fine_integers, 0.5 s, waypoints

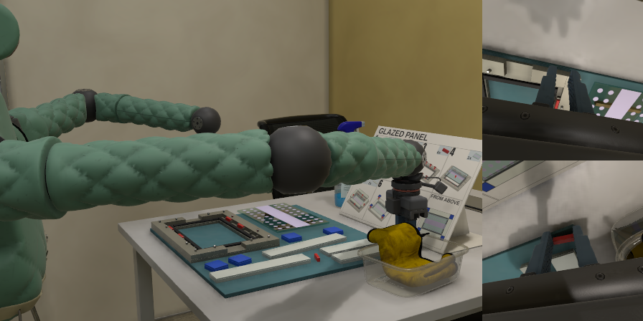R 1005 -133 31, 0 -1 -100, -4 -100 1, 29. L 645 352 94, 0 0 -100, 99 13 0, 18. Camera 233 -1225 476, 31 94 -18, 95 -32 -3
100539,-13341,3061,31357,-596,3,2908,64453,35207,9367,20667,23654,28,1808

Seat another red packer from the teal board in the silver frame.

93380,-10422,8732,31413,-208,-13,2322,64416,35205,9398,20664,23654,29,1808
